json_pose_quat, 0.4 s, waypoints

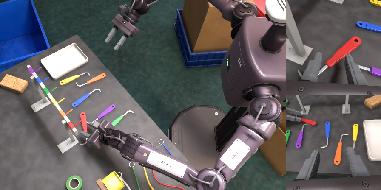R 631 -144 198, 55 61 -58, 74 -67 0, 47. L 712 205 37, 71 -41 -58, -50 -87 0, 40. Camera 528 615 1088, -4 -49 -87, -100 -4 7
{"right": {"position": [0.631, -0.144, 0.198], "rotation": [0.188, -0.813, -0.358, -0.420], "gripper": 0.047}, "left": {"position": [0.712, 0.205, 0.037], "rotation": [0.119, 0.857, -0.229, 0.445], "gripper": 0.040}}

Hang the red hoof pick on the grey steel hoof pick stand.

{"left": {"position": [0.718, 0.204, 0.020], "rotation": [0.120, 0.856, -0.230, 0.447]}}
